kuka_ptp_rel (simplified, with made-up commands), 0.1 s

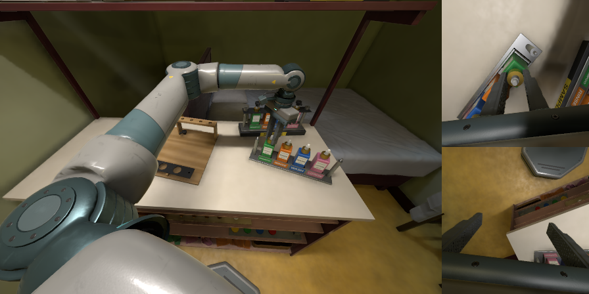R joints 117 58 -92 127 -66 98 -109, 438 -284 258, 0 0 -100, 0 100 0, 128. L joints 95 29 -91 90 -85 91 -151, 652 135 129, 0 0 -100, 54 84 0, 30. Torso joints 688. Base. Head 34 44. Camera 123 45 556, 59 40 -70, 56 -83 0

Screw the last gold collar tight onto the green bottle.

L: GRIP(19.6)
